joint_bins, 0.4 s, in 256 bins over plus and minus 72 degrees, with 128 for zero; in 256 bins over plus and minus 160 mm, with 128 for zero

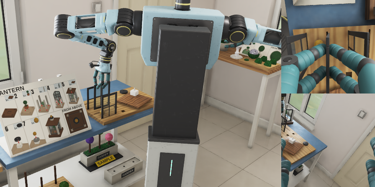R joints 27 79 -36 85 -14 70 147, 491 -313 446, 30 95 -12, 88 -22 43, 112, tips 19 -66 131, 19 66 131, -19 66 131, -19 -66 131. L joints 35 83 -69 121 -116 77 84, 304 374 182, -13 16 -98, 76 65 1, 0, tips 19 7 131, 19 -8 132, -19 -7 131, -19 7 131. Torso joints 841. Base. Camera -1341 139 879, 91 1 -41, 3 -100 5

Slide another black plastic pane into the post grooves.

128 128 128 128 128 128 128 255 128 128 128 128 128 128 128 128 128 128 128 128 135 154 137 137 143 127 79 0 128 127 127 128 130 126 128 129 127 128 127 127 128 128 128 128
